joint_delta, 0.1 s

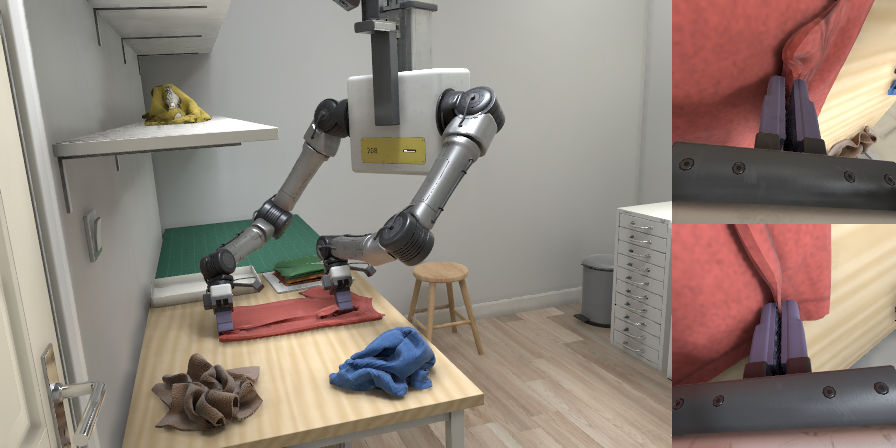R joints 16 32 -29 84 57 -57 51, 526 -242 23, 34 46 -82, 51 65 57, 3. L joints 44 -6 -111 90 34 -113 71, 258 -60 26, 33 46 -82, 51 64 57, 4. Torso joints 445. Base. Camera 1353 852 576, -75 -63 -22, -63 77 -6

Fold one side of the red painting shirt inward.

R499502501503500499501515 L500499501501500498501510 B500500500
